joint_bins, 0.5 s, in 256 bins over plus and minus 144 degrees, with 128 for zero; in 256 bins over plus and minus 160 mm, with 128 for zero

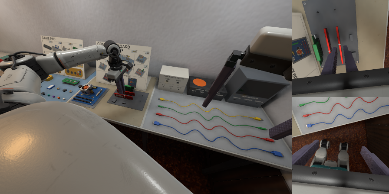R joints 122 21 -90 99 122 -97 80, 370 -46 297, 0 0 -100, 0 -100 0, 128. L joints 58 79 -58 103 -95 92 -47, 403 451 68, -1 0 -100, -93 -37 1, 20. Torso joints 352. Head 38 46. Camera 134 49 496, 54 42 -73, 61 -79 0

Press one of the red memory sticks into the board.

128 128 128 128 128 128 128 255 127 128 127 127 127 126 128 39 128 128 128
